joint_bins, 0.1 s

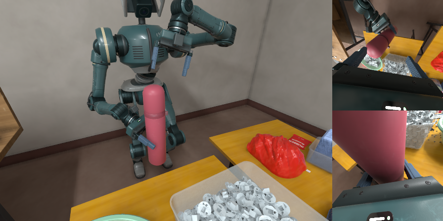R joints 0 18 -15 109 -138 42 -25, 500 -108 141, 72 56 -42, 61 -79 0, 76. L joints 96 18 -73 95 -88 88 -111, 459 -33 405, 16 -32 -93, 18 94 -29, 110. Torso joints 273. Camera 978 -264 527, -82 34 -45, 39 92 -3

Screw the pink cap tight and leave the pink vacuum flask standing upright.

136 120 132 117 118 127 133 153 122 141 133 142 124 117 128 255 128
